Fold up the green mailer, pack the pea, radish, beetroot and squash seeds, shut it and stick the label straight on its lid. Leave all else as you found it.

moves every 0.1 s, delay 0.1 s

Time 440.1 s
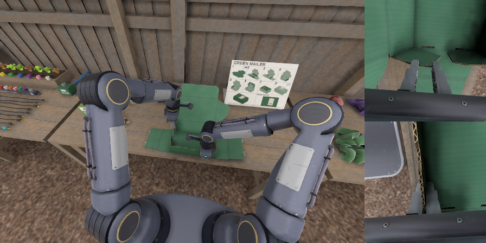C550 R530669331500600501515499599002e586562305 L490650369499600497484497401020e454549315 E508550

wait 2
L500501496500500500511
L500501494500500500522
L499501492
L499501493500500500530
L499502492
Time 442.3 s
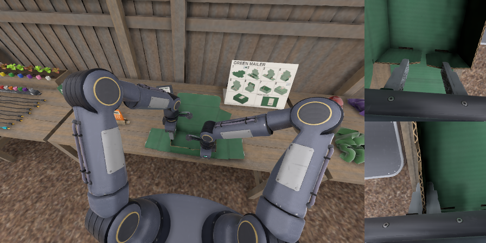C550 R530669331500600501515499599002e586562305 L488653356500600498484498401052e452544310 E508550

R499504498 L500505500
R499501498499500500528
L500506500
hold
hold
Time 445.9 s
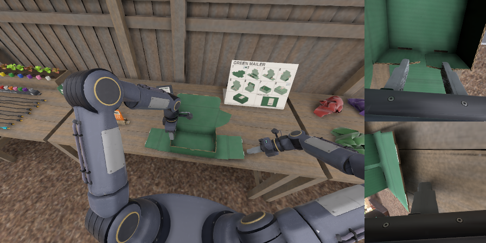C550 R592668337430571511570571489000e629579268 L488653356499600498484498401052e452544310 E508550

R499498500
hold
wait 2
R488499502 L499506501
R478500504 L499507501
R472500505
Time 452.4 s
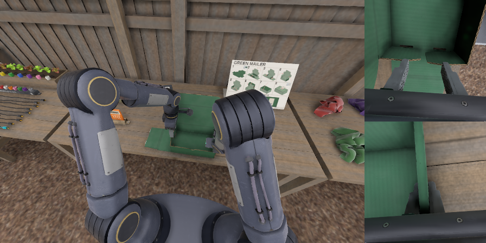C550 R547668348507588548599500484010e529545290 L489646357501600496487496401052e451543308 E508550

R500503501502500499500 L473495498486469490460
L464497498484466489500
L460499499484465488500
L459500500484465488460
L459503502484464488468
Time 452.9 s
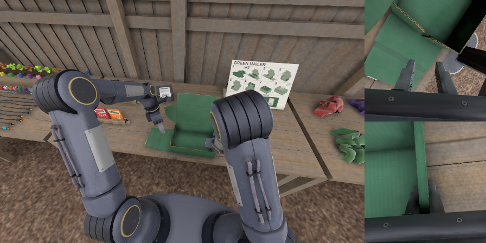C550 R547668348508587548599500484009e529546290 L470644356531592477544464417018e435546307 E508550

L461507505484465489500
L461515506484465489500e477519511
L462521506484465488500
L466525505484465488500
R501502501502500501500 L472528505486468490500
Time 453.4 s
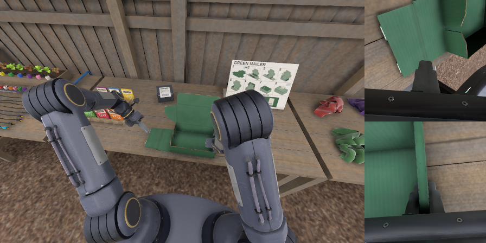C550 R547668348508587548599500484009e529545290 L451652359563575483570435471000e422555312 E508550

R501501501503500506500 L478538504491480494500
R502500501504501511500 L484544503
R502500501504501509500 L492532502
L498511500
R500500499502500501500
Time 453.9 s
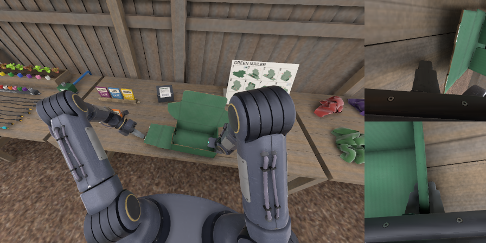C550 R547668348499587550598511484009e537544292 L443668361570570489569429489000e415567318 E508550

hold
hold
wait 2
L501499500
L502499500
hold
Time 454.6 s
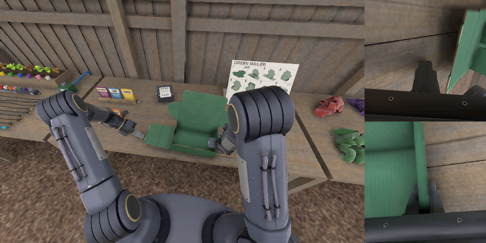C550 R547668348499586550598511484009e538544292 L443668361570571489570429489000e416567318 E508550

hold
hold
L511499497
L521500496
L527500496
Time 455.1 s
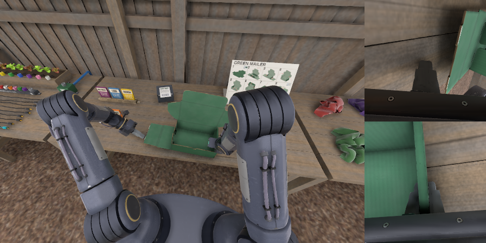C550 R547668348499586550598511484009e538544292 L446668360570571489570429489000e417566318 E508550

L526497496500500500540
L518484496500500500540
R500501500501500500500 L511469497500500500540
R500502500500500497500 L508463497500500500540
R499503500500500494500 L512467496500500500540
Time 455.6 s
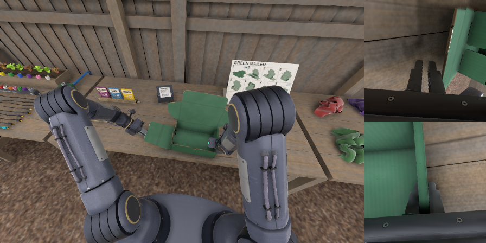C550 R547668348499587550598511484009e537544292 L455660359570571489570429489023e421558314 E508550

R499504500500500492500 L520473495500500500538
R499505500501500492500 L529478493
L534483493
R501505499502501497500 L537486493
L540489493501500499500
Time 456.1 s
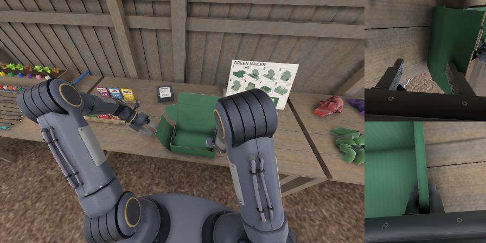C550 R547668349507588548599501485009e530545291 L468649357570571489570429489068e426550308 E508550

L540493493502500500500e514492498
L538501494505500501500e514494499
L536508496508500503500e513496501
L530514498510499507500
L524516501512499511500
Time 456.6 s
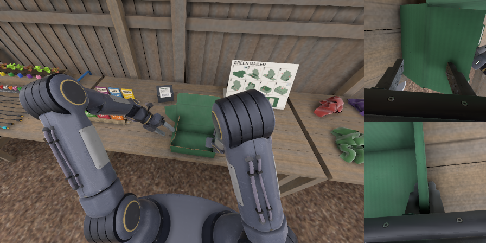C550 R547668348508588548599500484009e529545291 L487649354568573495572432483068e432547308 E508550

L517514503513498514500
L510511503512497515500
L506508503512496515500
L504508502512496514500
L503508502512495515500
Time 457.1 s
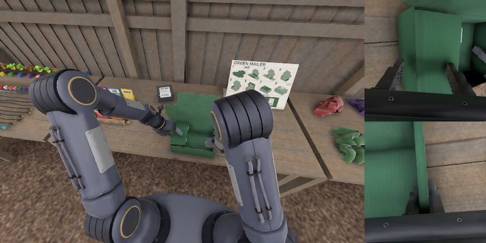C550 R547668349508588548599500484009e529546291 L493655356548586515586456475069e443542305 E508550

L502508502511495515500
L503507502511494515500
L502508502511494514500
L501507502512494514500
L499508502512494513476
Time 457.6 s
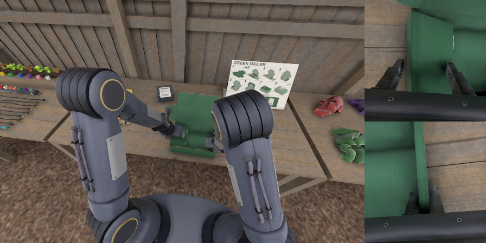C550 R547668349508588548599500484009e529546291 L494659357524590536596484478069e467538299 E508550

L496511501511494511500
L493514501508496507500
L492513500504498504500
L492510500501499502460
L491505500499499501461
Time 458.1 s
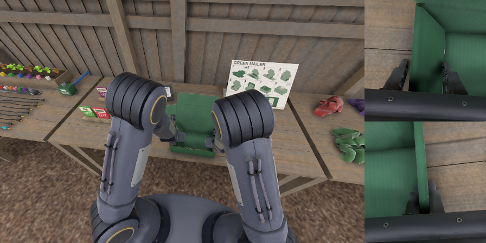C550 R547668349508588548599500484009e529545291 L492664358508586550599500484039e481542299 E508550

L491501500499500500500
L493500500
L496500499
L500499499
L500498499
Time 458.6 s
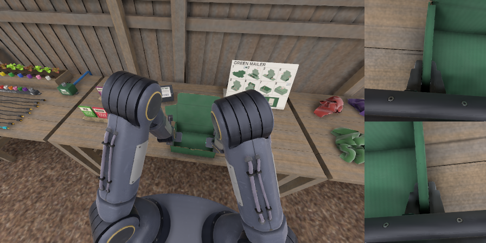C550 R547668349508588548599500484009e529545291 L489665359508586550599500484009e478542300 E508550

hold
hold
hold
L500499499499500500495
hold
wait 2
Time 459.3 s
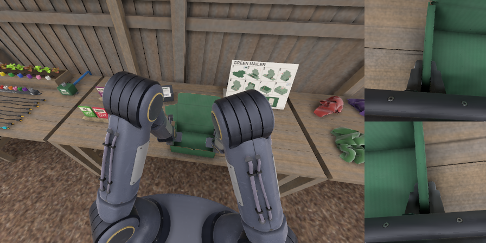C550 R547668348508587548599500484009e529545291 L489664358508586550599500484009e478541299 E508550

L500500499
L500505499
L501510499
L501514499
L501519499
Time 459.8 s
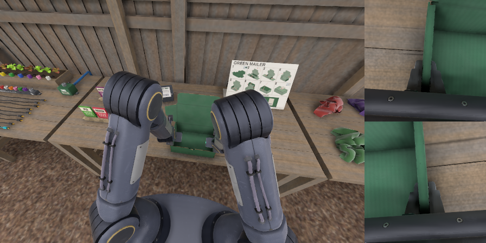C550 R547668349508587548599500484009e529546292 L489665359508586550599500484009e478542301 E508550

L500521499
L500523499499500500509
hold
hold
R500501501500500500500 L500499503501500500500
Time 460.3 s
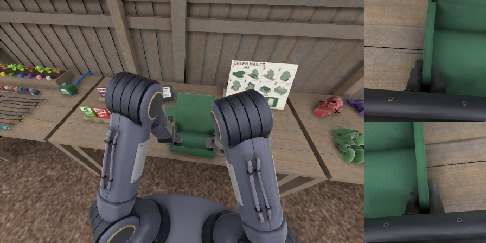C550 R547668349508587548599500484009e529546292 L489668358508587548599500484010e478544304 E508550

hold
hold
L501499499501500499500
hold
R501503498 L501501499
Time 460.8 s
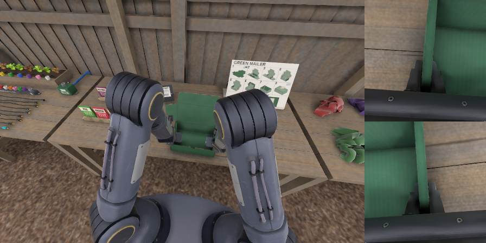C550 R547668349507588548599501483009e530545290 L489666359508586550599501484010e478542301 E508550

R502506497502499498500 L501507498500499499500
R502508497 L501510498
L501509498
L501510498
R502507497503499499500
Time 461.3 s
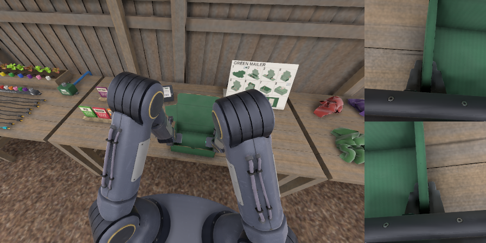C550 R547668349508588547599500484009e529546291 L489668359508587549599500484010e478544304 E508550

hold
hold
R502505497 L501505498501500499507
R502504497 L501502498501500499524
L501501498
hold
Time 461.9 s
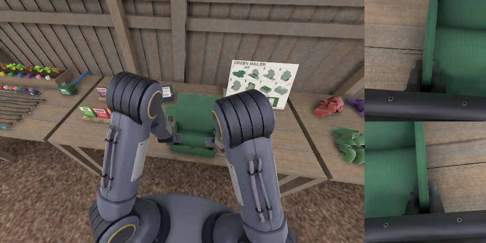C550 R547668349508588548599500484009e529545291 L489668359509587548599499484010e477543303 E508550

R502504497
hold
hold
L500499497
L498485486
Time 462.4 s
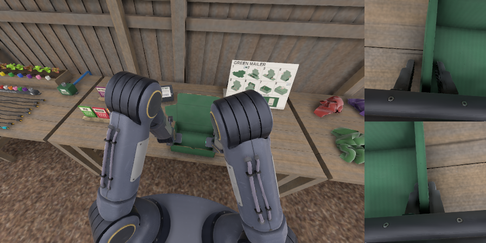C550 R547668349508587548599500484009e529546290 L489667359509587549599499484034e477543303 E508550

R502504497 L496468475
L497456473
R502504497502499499490 L497455479500500499466
L496466490495502491500
L494478500489504483500e428491504
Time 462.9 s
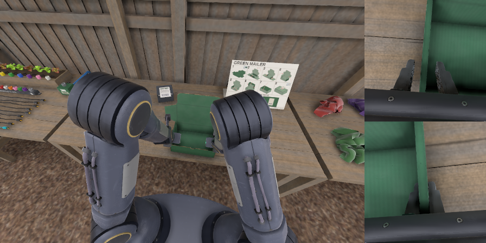C550 R547668349508587549599500484009e528546291 L488650349511587549599497483034e469531282 E508550

L489484509487506479500e423500516
L487485513488507479500e442506515
L486485514489506480500e462508515
R501504499 L484486517487506477500e475512524
R501506499 L482487522485508473500
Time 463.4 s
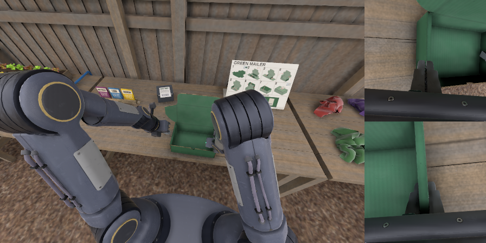C550 R547668348508587548599499485009e529546291 L482643353543586529590462479000e445533287 E508550

R501507499 L482489529484509470500
L487493533483509471500
L493497537484508473500
L498500544486507476500
L502502543488506479500
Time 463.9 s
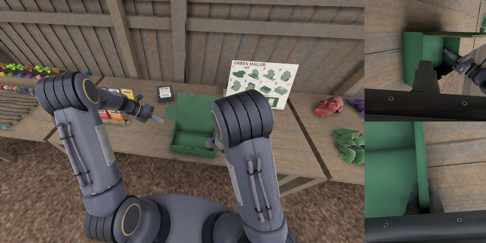C550 R547668348508588548599499485009e529546291 L474638371583555497554417486000e435556319 E508550

L507503534489505483500
L516504521492503488500
L530506509496501493500
L533505500499500498500
L521503498
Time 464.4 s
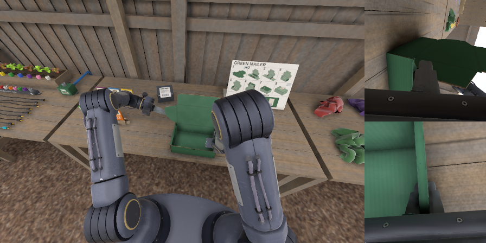C550 R547668348508588547599499485009e530546290 L480640384593534485533406495000e435573330 E508550

hold
hold
hold
L496501483
L492502468
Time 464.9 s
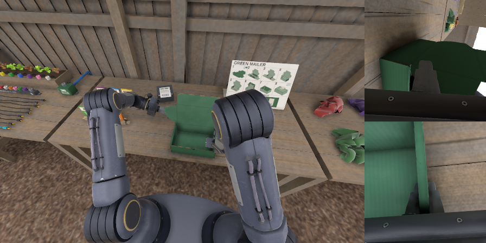C550 R547668348508588547599499485009e529546291 L485641384593534485533406495000e436572330 E508550

L494501459
L502500460500500501500
L513499466
L522499475
L531499490
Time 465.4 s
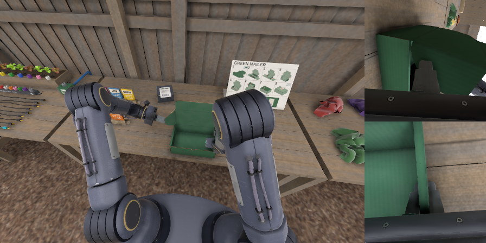C550 R547668348507587548599500487009e530545291 L486642366593534486534406495000e435561323 E508550

L536500502
L538500514e520507510
L536500520e522510512
L527500520
L519499517
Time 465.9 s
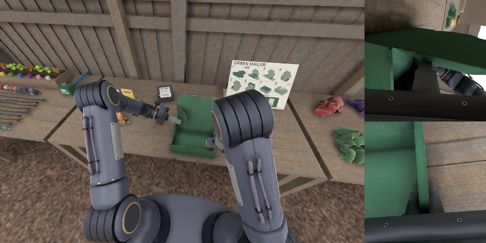C550 R548668348509588547599499483009e529546291 L502642370593534485534406495000e443564327 E508550

L509499511
hold
hold
hold
R500496500 L487500486
